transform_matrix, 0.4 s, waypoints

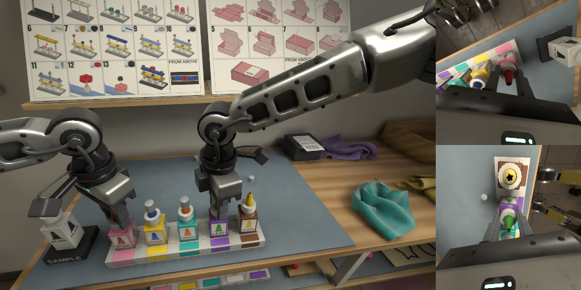R 396 -47 119, 0 1 -100, -97 -26 -1, 33. L 394 169 120, 0 1 -100, 58 81 1, 32. Base. Camera 129 -12 452, 84 -11 -53, -13 -99 0
right matrix: 0.260 -0.966 0.005 0.396 -0.966 -0.260 0.007 -0.047 -0.006 -0.006 -1.000 0.119; gripper: 0.033
left matrix: -0.812 0.583 -0.001 0.394 0.583 0.812 0.008 0.169 0.005 0.006 -1.000 0.120; gripper: 0.032
base: 0.000 0.000 0.000

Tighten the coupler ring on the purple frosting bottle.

right matrix: 0.342 -0.940 0.003 0.397 -0.940 -0.342 0.006 -0.047 -0.005 -0.005 -1.000 0.119; gripper: 0.048
left matrix: -0.862 0.507 0.000 0.395 0.507 0.862 0.000 0.169 -0.001 0.000 -1.000 0.120; gripper: 0.043
